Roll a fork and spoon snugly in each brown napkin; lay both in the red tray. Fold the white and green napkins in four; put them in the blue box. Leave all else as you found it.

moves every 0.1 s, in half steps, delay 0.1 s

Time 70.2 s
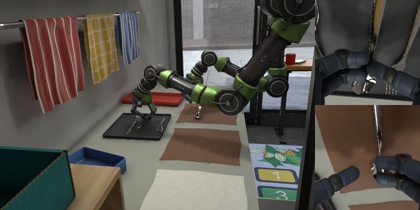C519 R539617574497599487597500476018t500482630i512517631m488517631e636598567 L478622546503599515402500521000t500507629i512494631m488493631e564584487

R431470479504500499500 L553456413500502500500
R415480473508500498500 L563474409
R406488469510500498500 L567490408
R402492468512500497500 L571498409498502499500
R402494468512500499500 L571498409
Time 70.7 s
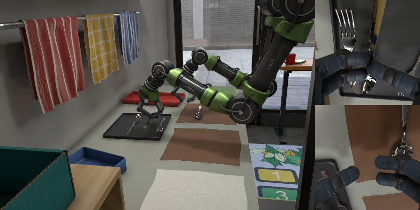C519 R526613571498599490597499476018t500482630i512517631m488517631e621598568 L488616531503599516402499522000t500507629i512494631m488493631e574591478

R402494468510500500500 L571498409498504500500
R402494468510500500500 L569498410498504500500
R401494466510498498500 L570500414
R405498463510498498500 L568506431498502499500
R406502460508498500500 L566512449
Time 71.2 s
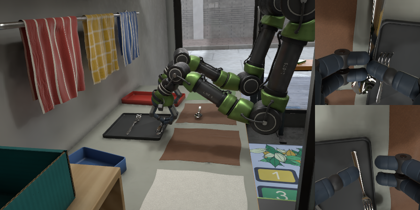C519 R505613564500600498597499476018t500482630i512517631m488517631e600593566 L502616512503599514403499524000t500507629i512494631m488493631e589596468

R409504456508498500500 L564518464
R409504456508498500500 L563518471
R411504455508498500500 L563518473
R411504455506498501500 L563518473
R411504455506498501500 L563520473
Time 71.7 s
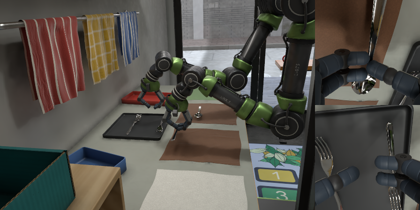C519 R485614556502600504597499477018t500482630i512517631m488517631e583585561 L515619503503599514403500524000t500507629i512494631m488493631e604598461

R414506457506498501500 L560520474
R433510467 L545518481
R453516476502498501500 L526518490
R468520485 L514518497
R473522488 L508518500
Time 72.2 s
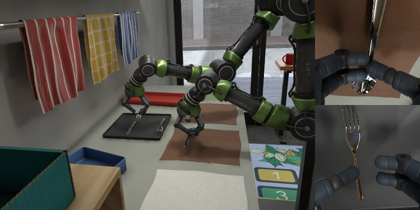C519 R469616548503600508598499478018t500482630i512517631m488517631e569574556 L525623498503599514403500524000t500507629i512494631m488493631e616597456

R475520489 L506516501
R477520489 L506514499
R484512492 L504510499
hold
hold
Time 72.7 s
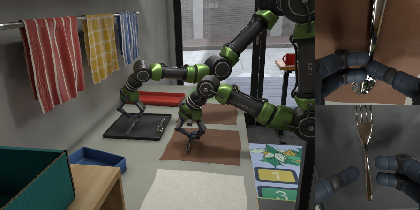C519 R464621546503600508598499479018t500482630i512517631m488517631e564569554 L526627498503599513403500524000t500507629i512494631m488493631e618597455

hold
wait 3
R503498503 L502500501
Lt500496497m500502499
hold
L502498501
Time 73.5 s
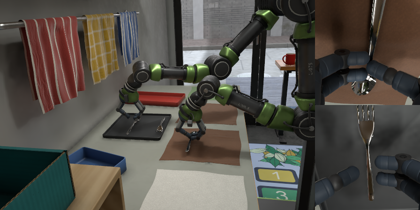C519 R463621546502600508598500479018t500482630i512517631m488517631e564569554 L526627498503599514403500524000t500507629i512494631m488493631e618597455

hold
hold
R504506499 L502500501
R503514497 L502502501
R503522497 L502504501
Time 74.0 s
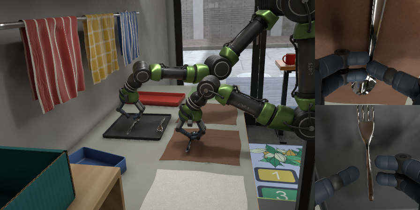C519 R463621546502600508598500479018t500482630i512517631m488517631e564569554 L526627498503599514403500524000t500507629i512494631m488493631e618597455

R503524495 L502504501t500497498i500502499m500502500
R503522497 L500504500t500499499i500501499m500501500
R503522497 Lt500501500i500499500m500499500
R502520500 Lt500502500i500498500m500498500
R502520500 Lt500504500i500496500m500496500
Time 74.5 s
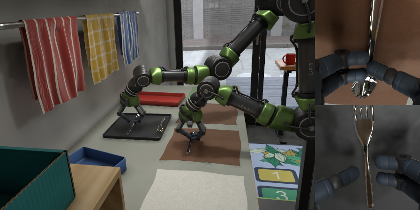C519 R463626545502600508598499479018t500482630i512517631m488517631e564569554 L526628498504599514403500524000t500508629i512493631m488493631e618597455

L502498501t500506500i500493500m500493500
R502506500 Lt500509500i500491500m500491500
hold
hold
hold
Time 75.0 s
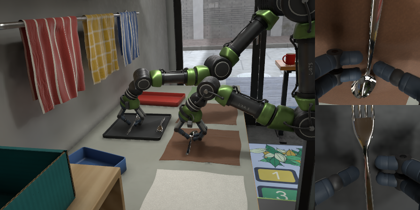C519 R463629545502600508598499479018t500482630i512517631m488517631e564569554 L526628498503599514403500524014t500516629i512485631m488485630e618597455

Rt500504500i500496500m500496500
Rt500505500i500495500m500495500 L500486500
Rt500505500i500495500m500495500 L500474502
Rt500505500i500495500m500495500 L495466505
Rt500505500i500495500m500495500 L490466509
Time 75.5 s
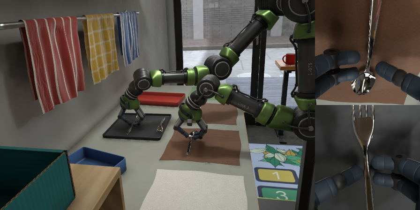C519 R463629545502600508598499479009t500486630i512513631m488513631e564569554 L526626498503599514403500524018t500518629i512483631m488483631e618597455

Rt500505500i500495500m500495500 L484466512
Rt500505500i500495500m500495500 L482466512
Rt500501500i500499500m500499500 L482466512
Rt500503499i500498499m500498499 L484468512
Rt500504497i500497498m500497498 L490478509
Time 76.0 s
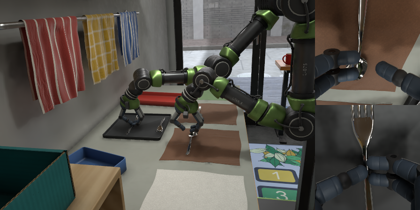C519 R463629545502600508598500479000t500492630i512508631m488508631e564569554 L523620500503599514403500524018t500518629i512483631m488483631e612598458

hold
Ri500496498
hold
hold
R502490501
R504482501
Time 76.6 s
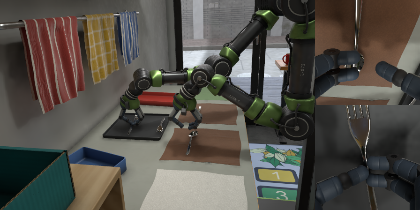C519 R463629545502600508598499479000t500493629i512508631m488505629e564569554 L521617501504599513403500524018t500518629i512483631m488483631e609598459

R504476501
R504474499
R504474499
R502474500
R502480501
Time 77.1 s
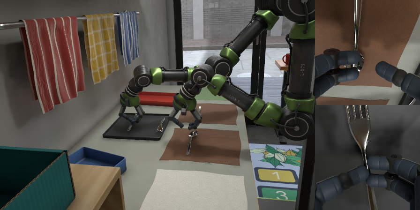C519 R464625545502600508598500479000t500493629i512508631m488505629e565569554 L521617501503599514403500524018t500518629i512483631m488483631e609598459

hold
hold
hold
hold
R519486512 L494494508
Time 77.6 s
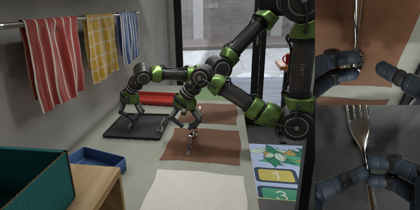C519 R464623545502600508598499479000t500493629i512508631m488505629e565569554 L521617501503599514403500524018t500518629i512483631m488483631e609598459

R539474524 L485490514i500501500
R553466533t500502499i500495497m500499500 L478488522t500499500m500501500
R558464538 L477488524
R569472541 L477490524
R580484545 L476492522
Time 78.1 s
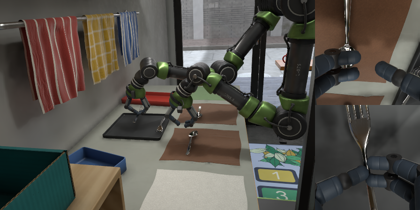C519 R472617550502600508598500479000t500493629i512508631m488504629e571576556 L518615505503599514403500524017t500518629i512484631m488484631e604598461

R591492546 L476494520
R594496548 L476494522
R595498547 L476496522
R594498548 L476496522
R594498548 L476496522
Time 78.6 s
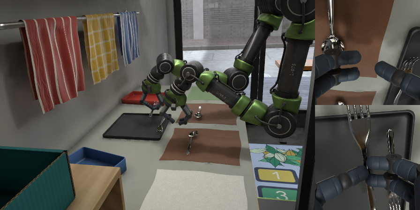C519 R488616558502600508598500479000t500492629i512508631m488504629e586587561 L513615509504599513403500524016t500517629i512484631m488484630e598598464

R595498547 L475494524
R605500545498502499500 L473496541492498500500
R616502540494504499500 L469500561483494498500
R625504540492504500500 L467502576475492498500
R629506539490504502500 L464504582472492496500
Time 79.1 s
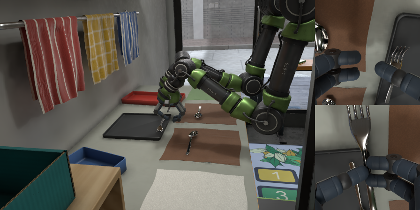C519 R509616568502600507598500478000t500492629i512508631m488504629e604594566 L507614516504599510403502523016t500517629i512484631m488484630e590596469

R630506539490504502500 L464502584472492496500
R625506534492504500500 L466504584474492496500
R603512525494504499500 L471512577483494498500
R575518515 L477522567
R555522507 L481528560
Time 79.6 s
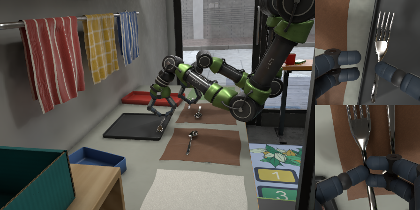C519 R536618575500600500597500475000t500492629i512508631m488504629e630598568 L499616534507599491402509516016t500517629i512484631m488484630e576590484

R544524504 L484530553
R531524503 L488522538
R519526502
R508518500
R504510499
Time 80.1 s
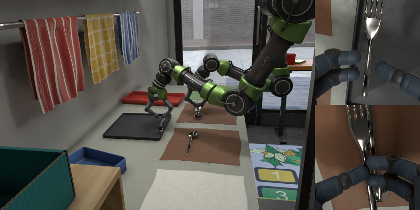C519 R543623576500600499597499475000t500492629i512508631m488504629e640598567 L496621543507599490402509516016t500517629i512484631m488484630e572587490

L502498500
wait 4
R501498498 L501498498
hold
hold
R500502498 L501506498
R500506498 L502516500
R501510498 L500522500
